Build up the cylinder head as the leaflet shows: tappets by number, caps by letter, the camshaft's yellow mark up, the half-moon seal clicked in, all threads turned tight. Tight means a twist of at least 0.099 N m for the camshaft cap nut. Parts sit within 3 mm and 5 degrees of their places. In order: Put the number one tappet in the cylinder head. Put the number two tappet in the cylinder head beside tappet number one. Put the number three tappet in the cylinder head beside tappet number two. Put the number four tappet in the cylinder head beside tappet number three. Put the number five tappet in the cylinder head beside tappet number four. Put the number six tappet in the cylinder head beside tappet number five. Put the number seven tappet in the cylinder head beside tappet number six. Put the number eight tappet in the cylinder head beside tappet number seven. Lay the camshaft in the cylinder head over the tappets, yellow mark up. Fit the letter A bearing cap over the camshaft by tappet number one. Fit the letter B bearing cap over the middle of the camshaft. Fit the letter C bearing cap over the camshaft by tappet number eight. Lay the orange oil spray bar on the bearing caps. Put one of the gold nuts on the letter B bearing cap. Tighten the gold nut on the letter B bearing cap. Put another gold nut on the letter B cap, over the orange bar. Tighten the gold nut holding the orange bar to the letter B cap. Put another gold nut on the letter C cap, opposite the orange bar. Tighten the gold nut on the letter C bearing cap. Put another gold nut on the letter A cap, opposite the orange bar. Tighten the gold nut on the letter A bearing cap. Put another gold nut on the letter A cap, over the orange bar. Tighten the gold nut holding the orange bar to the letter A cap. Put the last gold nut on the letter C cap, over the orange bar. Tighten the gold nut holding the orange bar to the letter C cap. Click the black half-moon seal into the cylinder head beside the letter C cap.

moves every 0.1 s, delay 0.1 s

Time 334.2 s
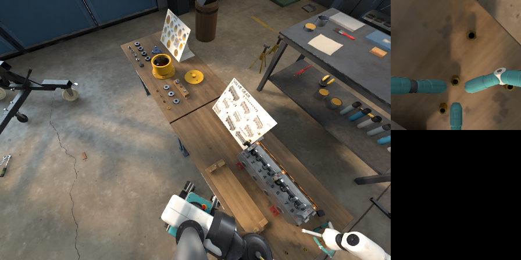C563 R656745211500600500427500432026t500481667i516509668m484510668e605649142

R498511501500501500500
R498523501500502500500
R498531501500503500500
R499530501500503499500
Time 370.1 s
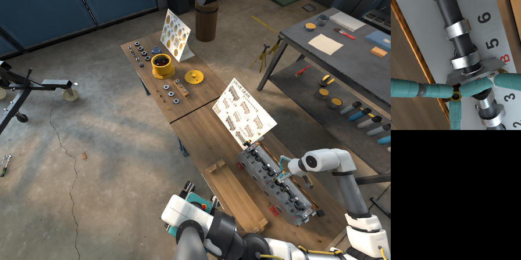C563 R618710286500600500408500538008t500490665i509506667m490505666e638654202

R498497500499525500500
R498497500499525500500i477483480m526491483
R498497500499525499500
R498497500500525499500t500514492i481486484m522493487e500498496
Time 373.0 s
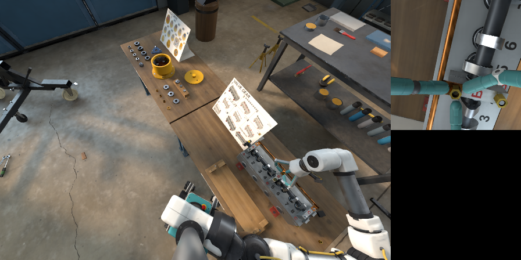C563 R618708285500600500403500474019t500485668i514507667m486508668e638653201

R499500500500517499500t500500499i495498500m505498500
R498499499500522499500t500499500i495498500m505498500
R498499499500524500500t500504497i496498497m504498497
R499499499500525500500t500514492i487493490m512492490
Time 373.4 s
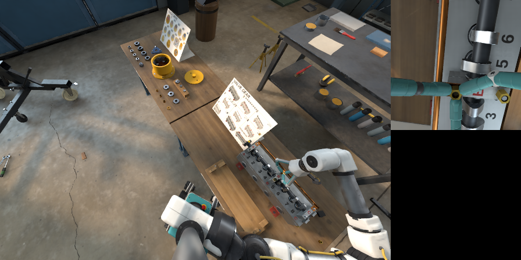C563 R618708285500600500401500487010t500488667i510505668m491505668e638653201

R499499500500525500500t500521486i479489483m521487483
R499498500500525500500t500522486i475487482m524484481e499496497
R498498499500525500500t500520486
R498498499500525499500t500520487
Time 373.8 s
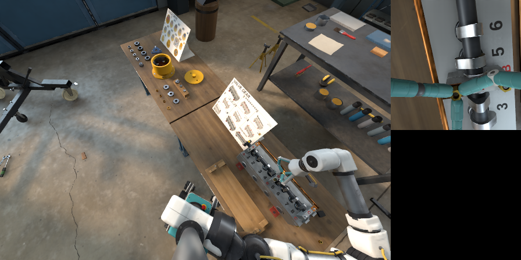C563 R618709285500600499402500518009t500490666i510505667m492507667e638653201

R498498499500524499500i474487481m523483481
R498498499500520499500
R498498499500515499500
R498498499500511499500
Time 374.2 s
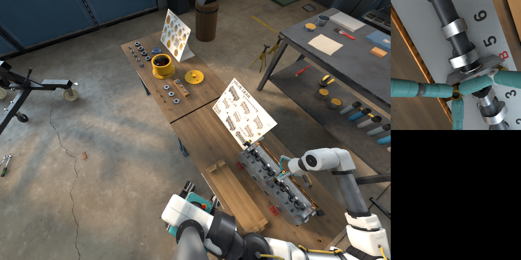C563 R618710286500600499410500543009t500490666i511504667m492507667e638654202

R498498499500500500500
hold
Rt500519488i473489481m522481481
hold
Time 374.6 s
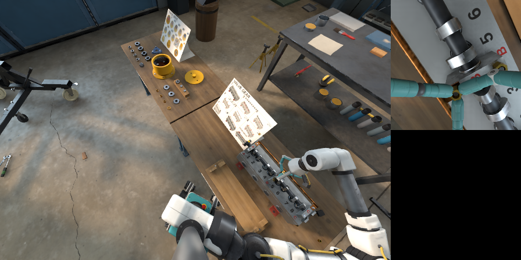C563 R618710286499600499412500548009t500490666i511504667m492507667e638654202

hold
Rt500518488i474489482m522483482
Rt500509495i487494493m511491493
Rt500499500i499500500m501500500
Ri501500500m499500500
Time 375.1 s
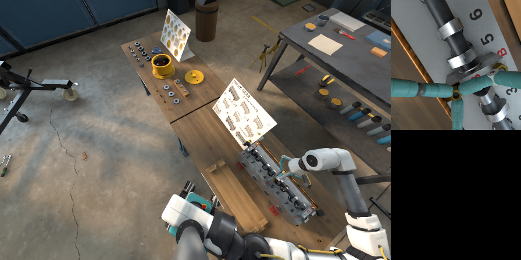C563 R618710286499600499411499546009t500489666i511504667m492507667e638654202

Rt500499500i501501500m499501500
R498499500t500498500i502501500m498501500
Rt500497500i503502500m497501500
Rt500493500i505504500m493503500
Rm494502500
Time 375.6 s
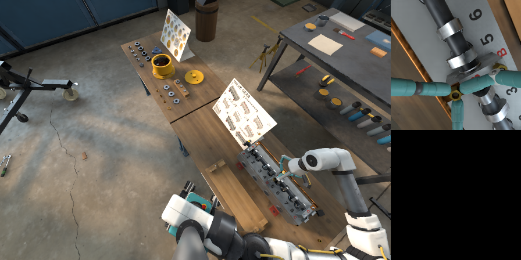C563 R618710286499600499411500546014t500487667i512505668m490508668e638654202

Rt500497501m496501500
Ri501501500
R499490498i500501500
R500477496
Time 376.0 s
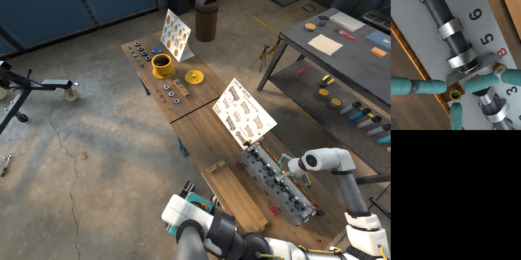C563 R618710286499600499411500546026t500481667i517509668m484510668e638654202

R506472481500501500500
R516477459500504500500
R525487436501508500500
R531493422502513501500
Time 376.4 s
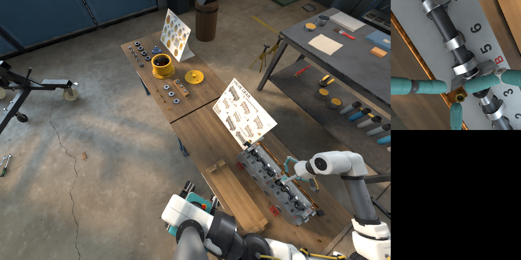C563 R621703278499600499412500548026t500481667i517510668m484510668e638652197

R533496417503517501500
R534497416503520502500
R534499417502522502500e450495414
R533501416502523502500
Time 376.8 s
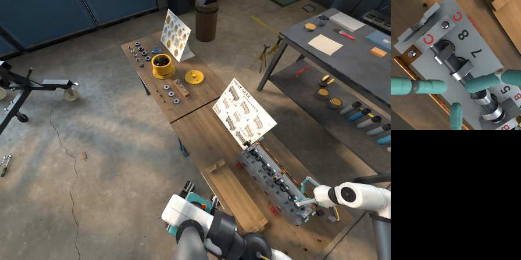C563 R632702253498600503423496564026t500481667i517510668m484510668e627650168

R532510420502522502500
R530522425502521502500
R523542441502517502500e456501458
R515562462501512501500e471504474
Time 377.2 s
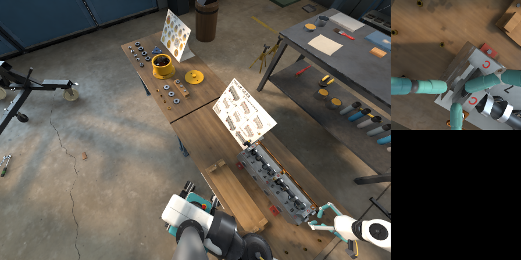C563 R641705230497600506439493579026t500481667i517510668m484510668e609648146

R507577481500507500500e486507488
R503583493e497505497
R500577498e504505503
R499565499e506504504
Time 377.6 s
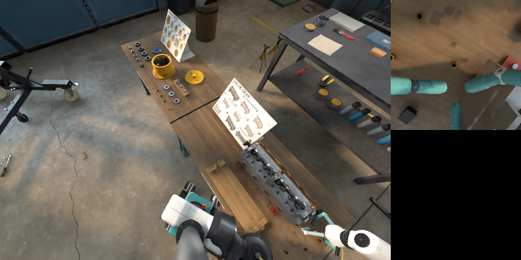C563 R645730221496600507448492585026t500481667i517510668m484510668e602649139

R499545500
R499524500
hold
R498501500
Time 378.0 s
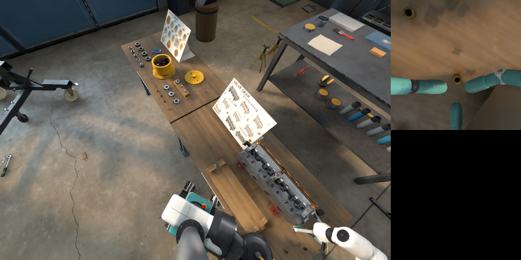C563 R646746221496600507448492585026t500481667i517510668m484510668e604651141

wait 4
R499498501
hold
hold
R499499501
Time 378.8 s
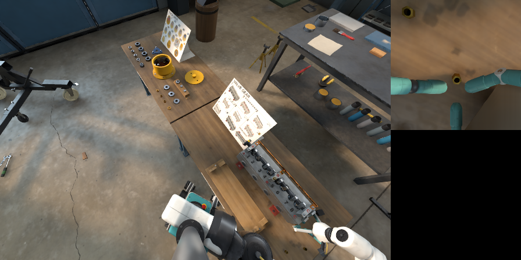C563 R646746221497600507448492585026t500481667i517510668m484510668e604651141

hold
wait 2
R498511500500500501500m500499500
R497522501
R497531501
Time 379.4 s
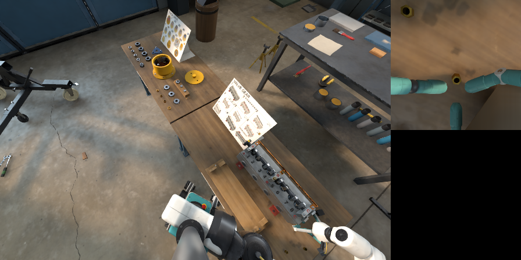C563 R646747221496600507448492585025t500481667i517510668m483510668e605651142

R497530501500500501500e508505507
R497521501
hold
hold
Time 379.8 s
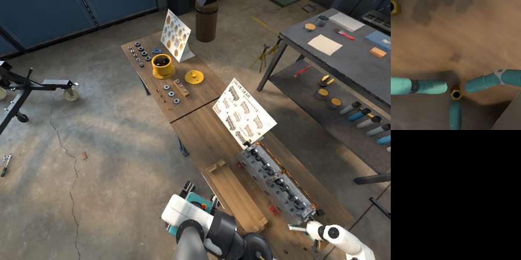C563 R645756221495600507448491585025t500481667i517510668m484509668e607651144

hold
hold
Rt500505500i496497500m505498500
hold
Rt500505500i496498500m505498500
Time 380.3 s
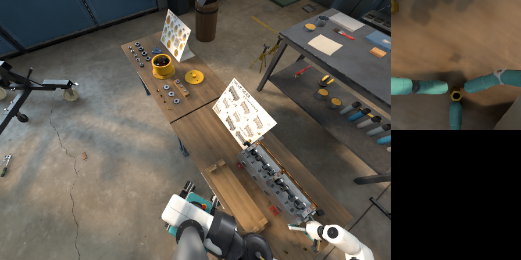C563 R645757221495600507448491585020t500484667i515508668m486508668e607652144

Rt500505500i495498500m504497500
Rt500505500i495498500m504497500
Rt500505500i496497500m504497500
R499499500t500501498i498499498m502499498
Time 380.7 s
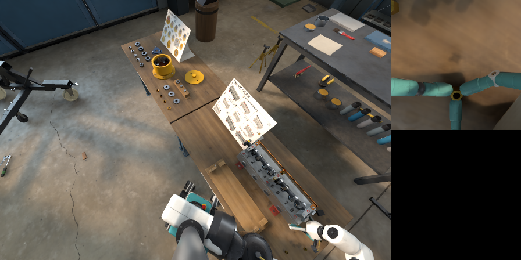C563 R645757221495600507448491585010t500489668i510506668m490506668e607652144

Rt500504497i495497496m506497496
Rt500507494i491495493m509495493
hold
Rt500507496
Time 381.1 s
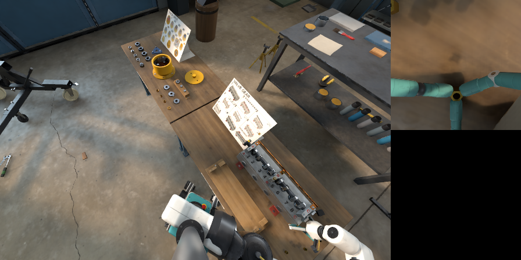C563 R645757221495600507448491585008t500490666i510506666m491506667e607652144

Rt500506497
hold
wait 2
R499496500
R499485499
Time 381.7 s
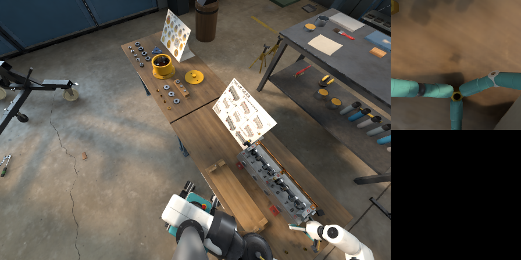C563 R645757221495600507448491585008t500490666i510506666m491506667e607651144

R500469498
R504450491e486498488
R509435484
R513425477
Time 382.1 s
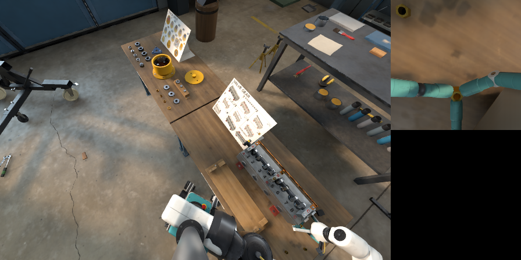C563 R646747220495600507448491585008t500490666i510506666m491506666e605650142

R515420473e482493486
R515422473e486495489
R514427475500497500500e491497493
R511440479500482498500
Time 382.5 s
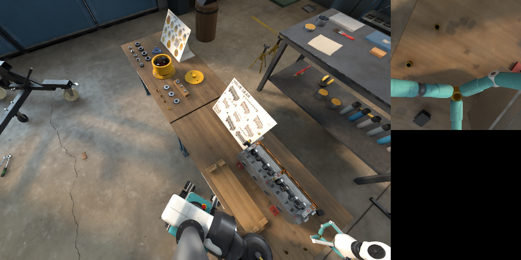C563 R651722212495600508448491585008t500490666i510506666m491506666e599649137

R506451485501463497500
R500463491501447495500e499501499
R494470496502439494500e499504499
R488477501502436493500e498505499
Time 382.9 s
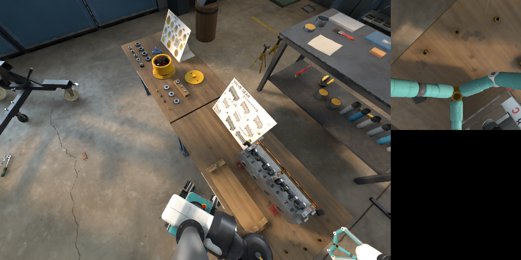C563 R653707207496600508419492558008t500490666i510506666m491506666e597648136

R484484504501435493500e497501498
R481490507501435494500e495492497
R480494509501435494500e495493497
R480496509501435494500e495497497
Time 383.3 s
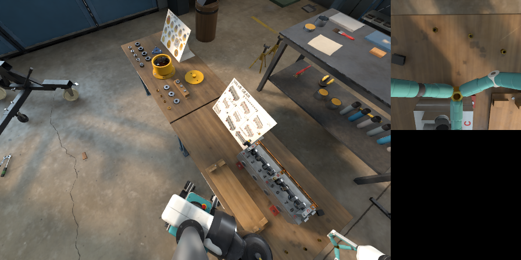C563 R648702208498600507401499489008t500490666i510506666m491506666e596648135

R480498509501434494500e497504498
R481499510500434494500e498507498
R481499510500434494500e499507499
R481499510500435494500e499508499
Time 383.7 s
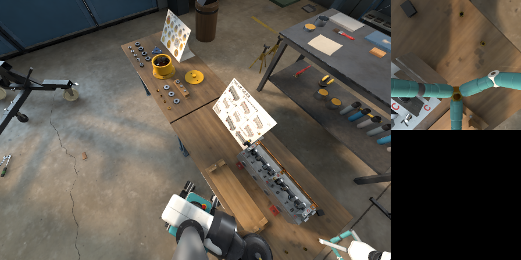C563 R643701211500600507434505425008t500490666i510506666m491506666e594648134

R481498509500435494500t500505498i491496495m508494495e498508498
R481499509499435494500e496497497
R481499509499435494500e496494498
R481499510498434494500e498495499
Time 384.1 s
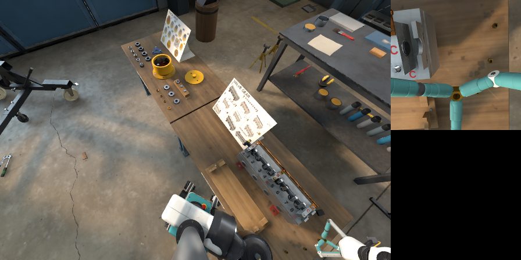C563 R637701214502600507502507400008t500490666i510506666m491505666e594650134

R481498510498434495500e500503499
R481498510498434495500e502506501
R480499510497435495500e503509501
R479499510497435494500e502509501
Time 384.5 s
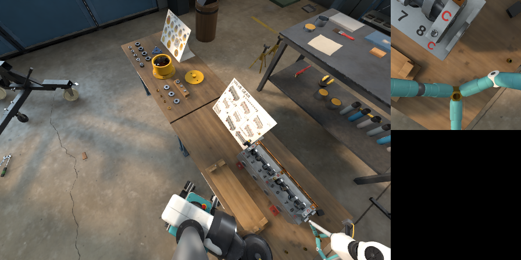C563 R631701217504600506569502427008t500490666i510506666m491505666e594649134

R478499511497435494500e503508502
R477499512497434495500e502498502
R476499514496435495500e503492502
R478499519496437495500
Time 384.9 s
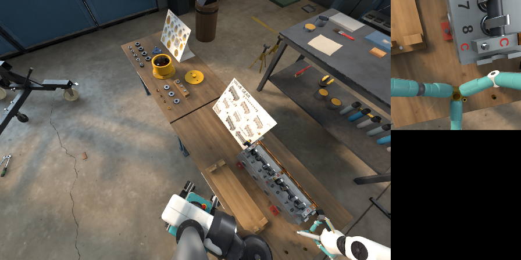C563 R625701221506600506600495492008t500490666i510506666m491505666e595651134

R483499525496443495500
R504498533497460497500
R525500537498478499500
R534508533
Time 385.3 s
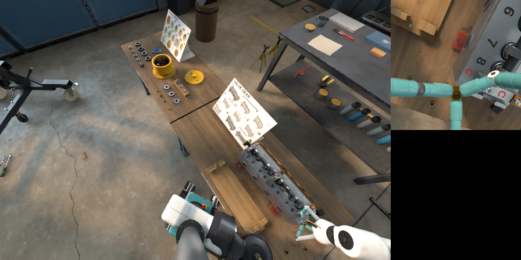C563 R622701229507600506587491549008t500490666i510506666m491505666e601648138

R530517524500498500500
R517516512e509504509
R507509505e502502502
Re499503499
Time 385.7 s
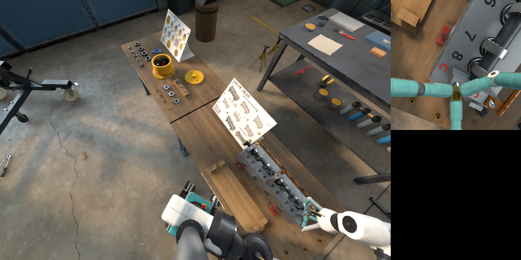C563 R631706236506600505585492553008t500490666i510506666m491505666e610648146

hold
hold
R498499500500500499500
hold
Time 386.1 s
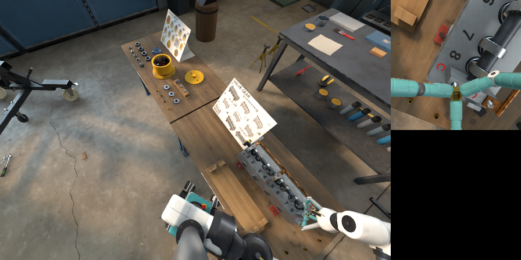C563 R632706236507600505585491552008t500490666i510506666m491505666e610648147

hold
hold
R500500500
R500502500
R500504500
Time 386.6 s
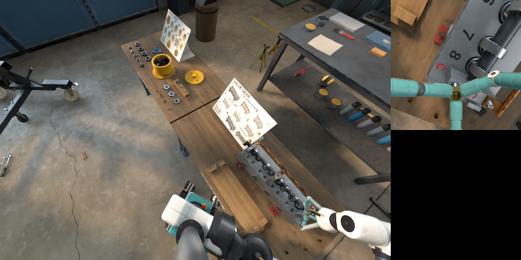C563 R632706236508600505585491552008t500490666i510506666m491505666e611648147

R499505499
R499505499
R499505499
hold
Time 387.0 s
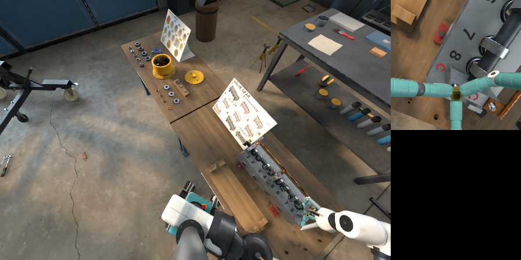C563 R632708236508600505585491552008t500490666i510506666m491505666e610648146

hold
R498500500
R498499500
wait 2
Rt500503499i495498498m504497498
Rt500499500i499500500m501500500
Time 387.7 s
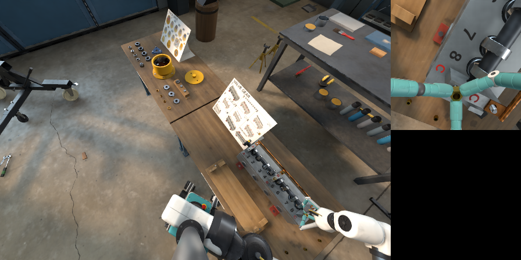C563 R632709236508600505585491552008t500490666i510506666m491505666e610648146

Ri501500500m499500500
Rt500498500i501501500m499501500
Rt500498499i502501499m498501499
Rt500497499i502501499m498501499
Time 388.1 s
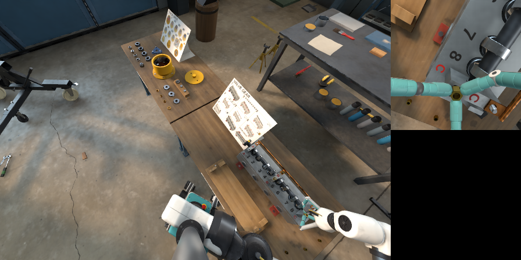C563 R632709236508600505585491552012t500488667i511507667m490506667e610648146

Rt500497500i503501500m498501500
Rm497501501
R498499500499500501500i501501501
R498499501498500503500t500499501
R498500501496500505500
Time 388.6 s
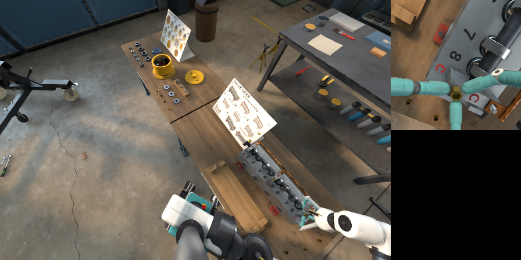C563 R632709236507600505585491552019t500485666i514508667m486508667e610648146

R499500501496500506500
R499500501496500505500
hold
hold
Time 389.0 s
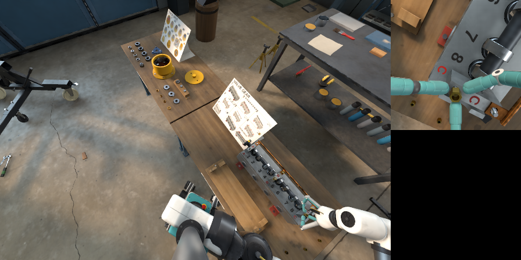C563 R632710236501600501585498553020t500484667i514508667m486508667e613648149

hold
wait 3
R498499499
hold
hold
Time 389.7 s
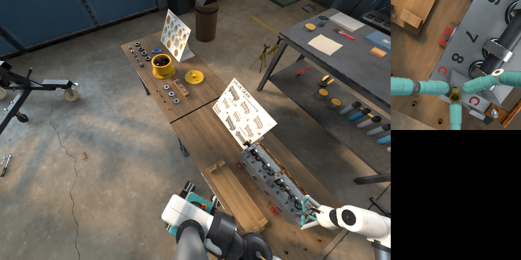C563 R631710236500600500585500553020t500484667i514508667m486508667e614648150

hold
R498499499500505501500t500503500i498499500m502499500
R498499499500514501500t500505500i496498500m504498500
R499499499500535500500i496498500m504498500
R499499500500555500500t500505500i496497500m504498500e499499500
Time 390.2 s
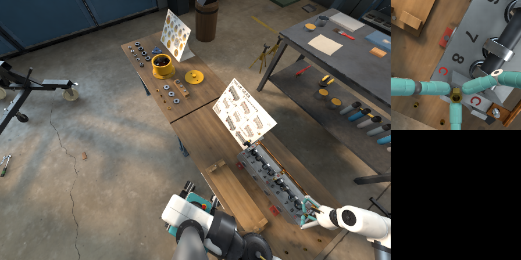C563 R631710236500600500587500548015t500487667i512507667m488507667e614648150

R498499500500570500500t500505500i496497500m499500500
R498499500500576500500t500501499i498499499m502498499
R498499500500578500500t500503497i495498496m506496496e498499498
R499499500500579500500t500506495i491496494m510494494
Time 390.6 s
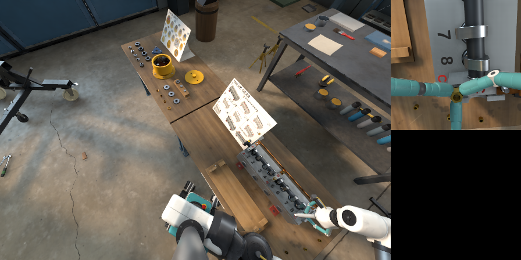C563 R631710236500600500599500483011t500490668i510506668m489507668e614647150

R499498500500579500500t500507495i490495494m509494494
R498498500500579500500e498498498
R498498499500579500500
R498498499500579500500t500506497m509496495
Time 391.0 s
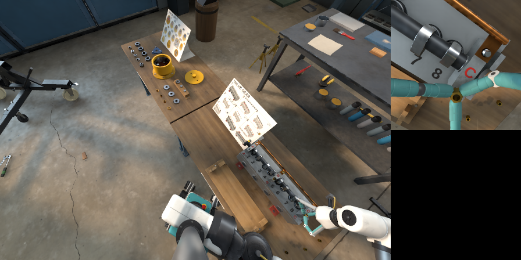C563 R631710236500600500549500413009t500490666i510506667m490505667e613646150

R498498499499579500500e499498499
R498498499499579500500
R498498499499579500500
R497498499500579499500e498499499
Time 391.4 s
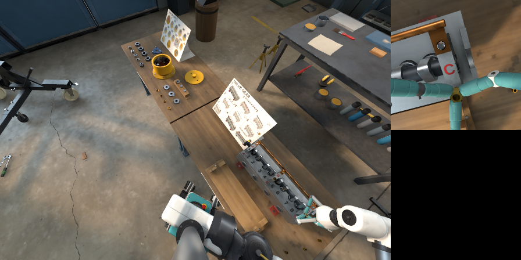C563 R631710236499600500464500407009t500490666i510506667m490505667e613646150

R497498500500579499500
R497498500500579499500
R497498500500579500500e498497498
R497498500500579500500
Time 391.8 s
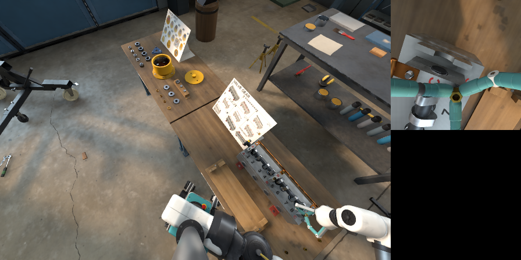C563 R631710236500600500405500469009t500490666i510505667m490505667e613645150

R497498500500579500500e498498498
R497498500500579500500
R497498500500579500500
R497498500500579500500e498498498
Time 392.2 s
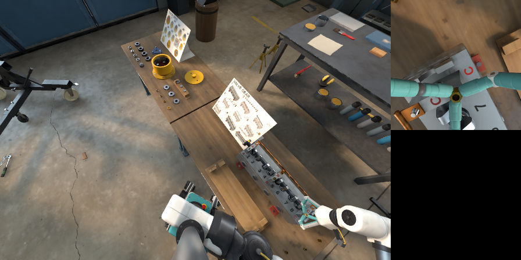C563 R631710236500600500410500544009t500490667i509505667m490505667e613644150

R497498500500579500500
R498498500499574500500
R498498500499554500500
hold
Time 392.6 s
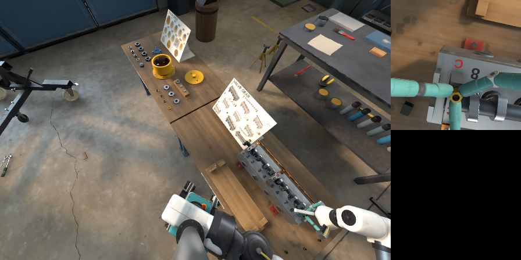C563 R631711236499600500488500599009t500490666i509506667m490505667e612643150

R498498500500512499500m510497495
hold
hold
hold
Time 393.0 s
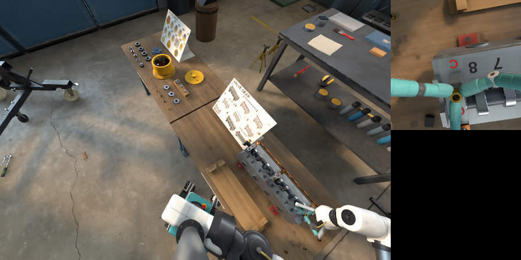C563 R631711236500600500514500599009t500490666i509506667m490505667e612642150

hold
R498497500500494500500t500503499i496497498m505499498
R498496500500485500500t500499500i499500500m501500500e499504498
R498496500500466500500i501500500m499500500e500505500
R498497500500447500500t500498500i502501500m499501500e500505500
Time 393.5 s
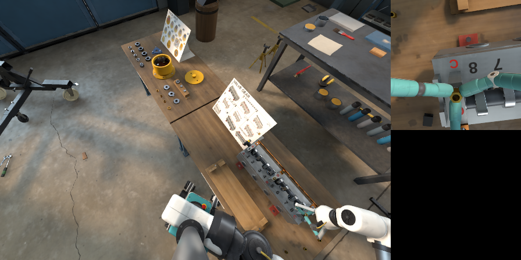C563 R631710236500600500509500600009t500489667i509506667m489505668e612642150

R498498500500433500500t500498499i502501499m498501499
R498499500500426500500t500498499i503501499m498502499
R499499500500424500500t500497499i503501499m498502499e500504499
R499499500500424500500i502501500
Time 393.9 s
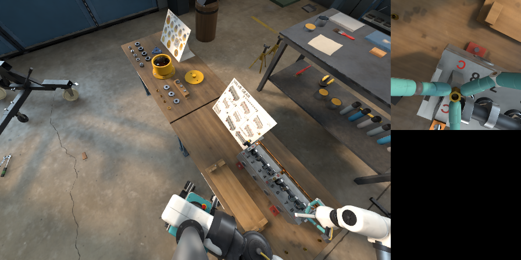C563 R631710236500600500447500585015t500486666i511507667m487506667e613643150

R499498500501424500500t500498500
R498498500501424500500t500499501i501501501m500500501
R498498500501423500500e498503497
R498499500500423499500i501500501m500500501
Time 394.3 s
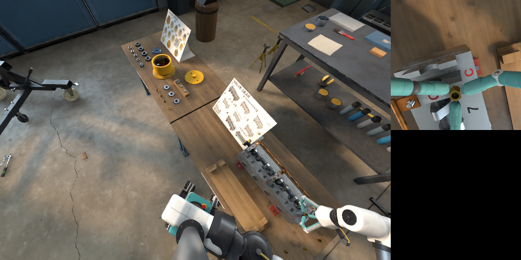C563 R631710236499600500401499516019t500484666i513508667m485508667e613644150

R499499500500424499500
R499499500500424499500e499504498
R498498500500424500500
R498498500500423500500
